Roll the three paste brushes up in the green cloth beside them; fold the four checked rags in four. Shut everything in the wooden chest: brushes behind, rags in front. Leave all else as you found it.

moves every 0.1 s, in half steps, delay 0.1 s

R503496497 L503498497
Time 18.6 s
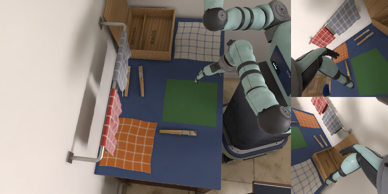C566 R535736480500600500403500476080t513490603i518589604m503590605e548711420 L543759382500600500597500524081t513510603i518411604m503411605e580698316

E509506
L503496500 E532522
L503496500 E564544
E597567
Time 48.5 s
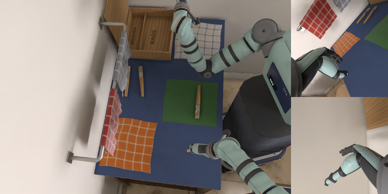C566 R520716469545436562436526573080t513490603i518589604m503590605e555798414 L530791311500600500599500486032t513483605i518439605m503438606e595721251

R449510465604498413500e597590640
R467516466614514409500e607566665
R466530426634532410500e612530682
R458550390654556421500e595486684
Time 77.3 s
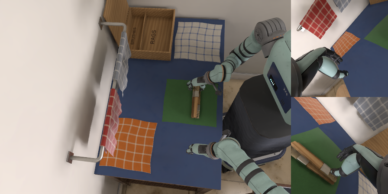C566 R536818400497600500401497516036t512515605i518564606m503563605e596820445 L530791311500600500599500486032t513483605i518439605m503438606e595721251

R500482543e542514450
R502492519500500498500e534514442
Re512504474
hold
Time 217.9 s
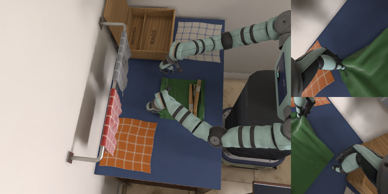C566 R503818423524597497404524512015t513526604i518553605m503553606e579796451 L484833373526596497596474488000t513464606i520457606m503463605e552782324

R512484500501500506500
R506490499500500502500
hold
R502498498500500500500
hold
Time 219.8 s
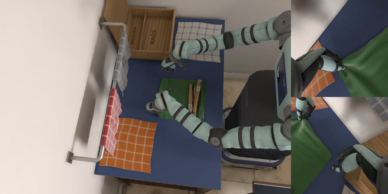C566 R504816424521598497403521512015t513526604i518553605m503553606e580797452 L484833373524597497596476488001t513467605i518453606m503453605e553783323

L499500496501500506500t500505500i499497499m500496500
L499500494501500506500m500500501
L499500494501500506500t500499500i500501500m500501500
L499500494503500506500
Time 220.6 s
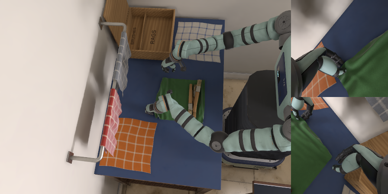C566 R504816423521598497403521512015t513526604i518553605m503553606e580797452 L481835371515599499598485488012t513473604i518448605m503448605e554785319

L483498494501500508500
L483494492501500508500
L485488490501500506500
L491478491501500504500
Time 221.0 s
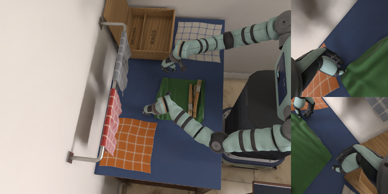C566 R504817423521598497403521512015t513526604i518553605m503553606e580797452 L477834369509600499599491488012t513473604i518448605m503448605e553784318

L497466490501500504500
L502460488
L504458485
L505466489
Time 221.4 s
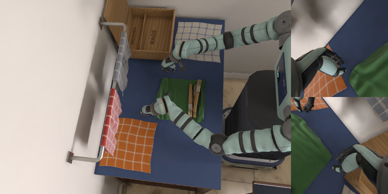C566 R504816423521598497403521512015t513526604i518553605m503553606e580797452 L476828367507600500599493487012t513473604i518448605m503448605e553783315

L505478493e493488495
R502496500 L504488498
L502492500
hold
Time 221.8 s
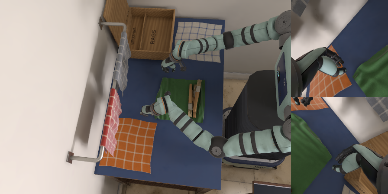C566 R504816423521598498403521512015t513526604i518553605m503553606e580796452 L476824366507600500599493488012t513473604i518448605m503448605e552782313

hold
R505496495 L511494494t500504500i500496500m500496500
R511496489500500498500 L522492485500502502500t500509500i500491500m500491500
R518496480499500496500 L537488473501506504500
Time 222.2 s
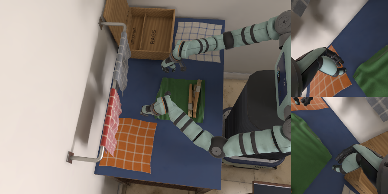C566 R505816423521598497403521512015t513526604i518553605m503553606e580797451 L478823365507600500599493487016t513475604i518446605m503446605e553783310

R523496473499500496500 L550482463501508504500
R526496466499500496500 L555480459501508504500
R526496464499500494500 L559480456500510502500
R526496466499500494500 L561480456500510502500
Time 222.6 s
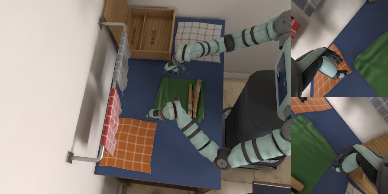C566 R509816416524597497404524512015t513526604i518553605m503553606e581799447 L488820357503600500598497481030t513482604i518439605m503439605e560789296

R528498466499500494500e497500490 L563482456502510504500
R532502464499500492500e496496501 L563486460502512504500
R535506459499500492500e497500492 L566492463500512502500
R537508455499500492500e497500494 L568496467501512504500
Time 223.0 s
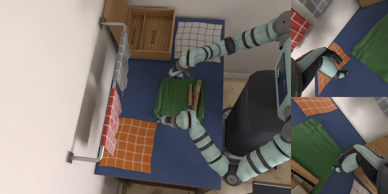C566 R517817407530595497405530512015t513526604i518553605m503553606e581800445 L503817347499600501596501472030t513482604i518439605m503439605e569791282

R538512453497500490500e498498496 L571500469502514504500
R540514452497500490500e496496499 L573502470502516504500
R542514452499500492500e496496497 L571504473502514504500
R540514454499500492500e490492499 L567506475501514504500
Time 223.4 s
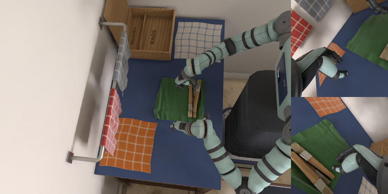C566 R524821398535594496407535512015t513526604i518553605m503553606e581799445 L517818341495600503593506463030t513482604i518439605m503439605e581792269

R535514459497500492500e492492497 L562504478501514504500
R526510470497500494500e497498492 L548502484502510502500
R518502482499500496500 L531500490500506502500
R509500493 L516498496500502500500
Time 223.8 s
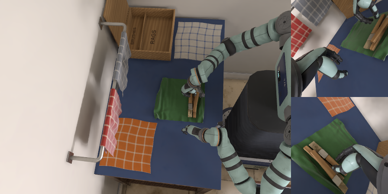C566 R531824389539592495409540511015t513526604i518553605m503553606e580799444 L529819337492600505589509455030t513482604i518439605m503439605e590791262

hold
hold
hold
hold
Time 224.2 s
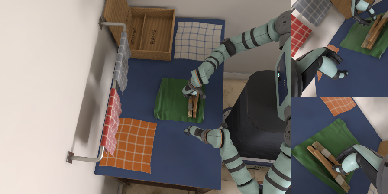C566 R532824389540591495409540511015t513526604i518553605m503553606e580799443 L530819337493600505589509455030t513482604i518439605m503439605e591791261

hold
L502498502
L500498502
hold
R504496501
hold
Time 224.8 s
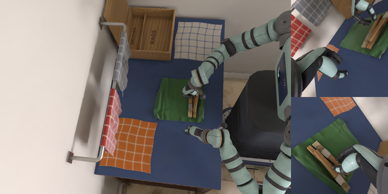C566 R532824389540591495409540511015t513526604i518553605m503553606e580799443 L529819337493600505589509455030t513482604i518439605m503439605e591791262

hold
R502498502t500494500i500505500m500505500
Rt500489500i500511500m500511500 L502498502
R504500501t500487500i500512500m500512500
R506500499
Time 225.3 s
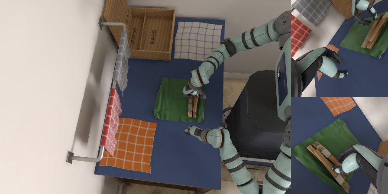C566 R532824389540592495409540511029t513519605i518560605m503560606e580799443 L529819337493600505589509455030t513482604i518439605m503439605e591791262

R508500499
R508502499
R508502499
R508502499
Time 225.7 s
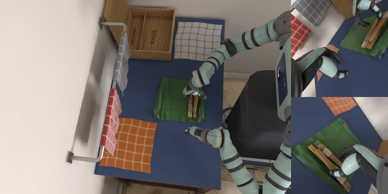C566 R533825388540592495409540511041t513512604i518566605m503566606e581800443 L529819337493600505589509455030t513482604i518439605m503439605e591791262

R506502499
R506502499
R506502499
R506500499
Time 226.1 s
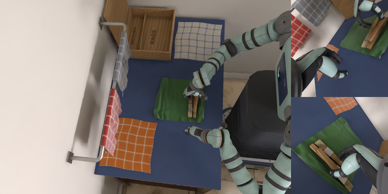C566 R534826388540591495409540511041t513512604i518566605m503566606e582800443 L529819337493600505589509455030t513482604i518439605m503439605e591791262

R506502501
R506502501
R506502501
R506502501
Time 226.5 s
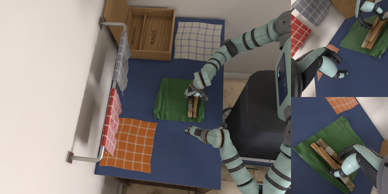C566 R535827387540592495409540511041t513512604i518566605m503566606e582801443 L529819337493600505589509455030t513482604i518439605m503439605e591791262

R504502501
hold
hold
hold
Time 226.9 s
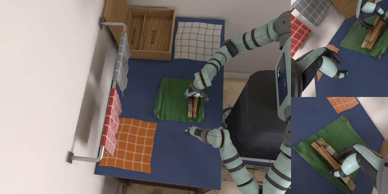C566 R535828387540591495409540511041t513512604i518566605m503566606e583801444 L529819337493600505589509455030t513482604i518439605m503439605e591791262

R502500500
R502502500
R502504502
R502506502
R502506502
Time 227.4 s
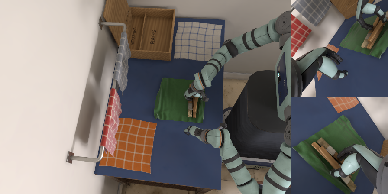C566 R535829387540591495409540511041t513512604i518566605m503566606e583802443 L529819337493600505589509455030t513482604i518439605m503439605e591791262

R502504502
hold
hold
Ri500502500m500501500
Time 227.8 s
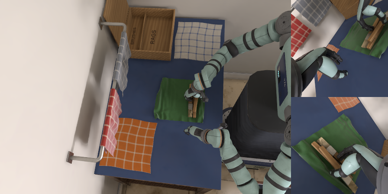C566 R535830387540592495409540511041t513512604i518565605m503566606e583802443 L529819337493600505589509455030t513482604i518439605m503439605e591791262

R498498502
R494498503
R492498503i500503500
R490498503m501501500
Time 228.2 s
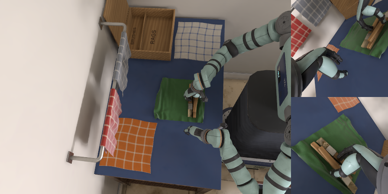C566 R534830387540592495409540511041t513512604i518565605m503566605e583801443 L529819337493600505589509455030t513482604i518439605m503439605e591791262

R488498504
R488498504i500503501
R488498504i500504501m500501500
R490498503
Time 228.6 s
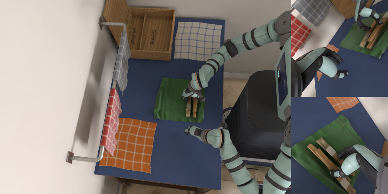C566 R531830388540591495409540511041t513512604i518565605m504566605e581800443 L529819337493600505589509455030t513482604i518439605m503439605e591791262

R490500503i501504500
R494500503
R498500502i501505500e493492505
Re493492507
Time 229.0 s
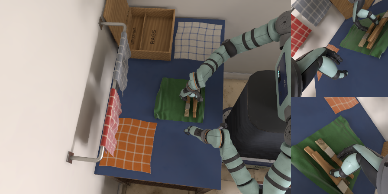C566 R529830388540592495409540511041t513512604i518565605m504567605e580799443 L529819337493600505589509455030t513482604i518439605m503439605e591791262

R500498502m499500500
Ri500505500
Ri500505500
Rt500502500i500501500m500498500
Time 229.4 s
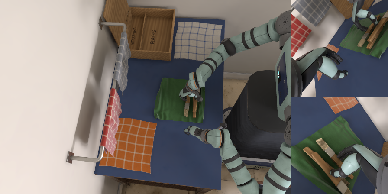C566 R529830388540592495409540511042t513512604i518566605m503567605e580798444 L529819337493600505589509455030t513482604i518439605m503439605e591791262

R504496501i499500500m500499500
R504492503500500502500t500507500i500496500m501498500
R507484505501502508500t500513498i500491499m501496499
R513478506502502512500t501517497i500488499m500494499
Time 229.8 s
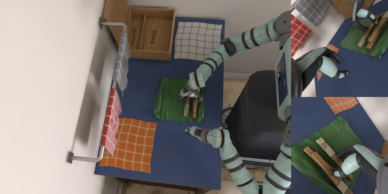C566 R529829388539592495409539512036t513516604i518565605m503565605e580799444 L529819337493600505589509455030t513482604i518439605m503439605e591791262

R521478509502504518500t500498500i500500501m500499500
R528482513503506524500i500504501m500500501
R528488513505506526500
R528492513505508526500
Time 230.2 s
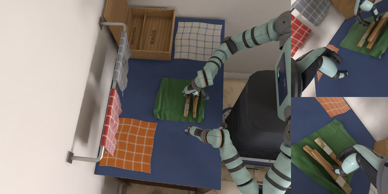C566 R533826391523597496404524516030t513519604i518561606m504563605e585802449 L529819337493600505589509455030t513482604i518439605m503439605e591791262

R526498513505508526500
R524502511505506524500
R519504508505504520500
R513502504502504514500
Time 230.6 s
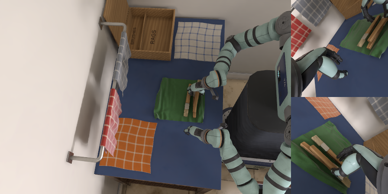C566 R537826393504600499402504521033t513516604i518563605m504562605e590805453 L529819337493600505589509455030t513482604i518439605m503439605e591791262

R506500503501502506500
hold
R502498500
R502498500
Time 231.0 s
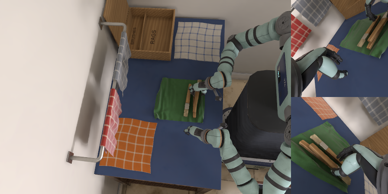C566 R538827393500600500403500522033t513516604i518563605m504562605e591806453 L529819337493600505589509455030t513482604i518439605m503439605e591791262

hold
hold
R502500502
R502504502
R502510502
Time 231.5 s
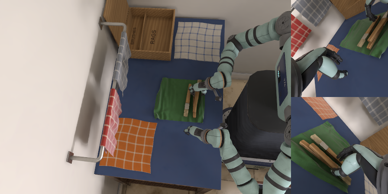C566 R538827393500600500403500522033t513516604i518563605m504562605e591806453 L529819337493600505589509455030t513482604i518439605m503439605e591791262

R500514502
R500516502
R502514502
R502510502
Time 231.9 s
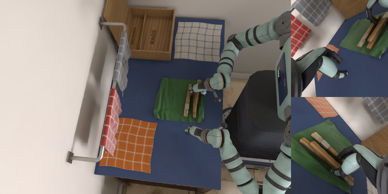C566 R538831393500600500403500522033t513516604i518563605m504562605e592806454 L529819337493600505589509455030t513482604i518439605m503439605e591791262

R502506500
hold
R502498502
hold
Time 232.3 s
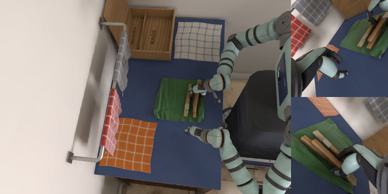C566 R538833393500600500403500522033t513516604i518563605m504562605e592806455 L529819337493600505589509455030t513482604i518439605m503439605e591791262

hold
Rt500503500i500497500m500497500
Rt500505500i500495500m500495500
Ri500494500m500494500
Rt500504500i500494500m500494500
Rt500503500i500494500m500494500
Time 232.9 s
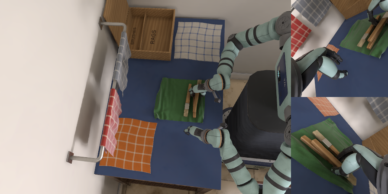C566 R538833393500600500403500522024t513521604i518557606m504557606e592806455 L529819337493600505589509455030t513482604i518439605m503439605e591791262

Rt500503501i500494500m500494500
Rt500503501i500494500m500494500
Rt500501500i500498500m500499500
Rt500506498i500497499m500499499
